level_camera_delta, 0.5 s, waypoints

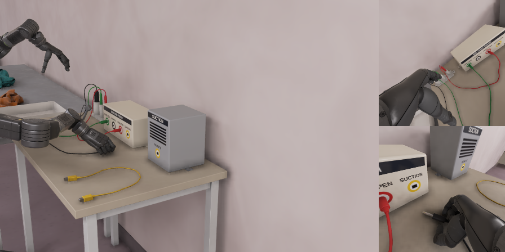R -351 704 1808, 24 86 44, 88 0 -47, 17, tips 17 23 106, 17 67 108, 6 43 74, -10 40 66, -21 39 60. L -637 394 2079, 0 100 0, -83 0 -55, 96, tips 15 12 123, 21 -106 124, 4 -106 125, -13 -107 122, -28 -104 102. Base. Camera 702, 1 31 95, 100 -2 0

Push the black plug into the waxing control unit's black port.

R500502501500500500489t501507500i501490500m500500500l500500500 L500500500 B500500500
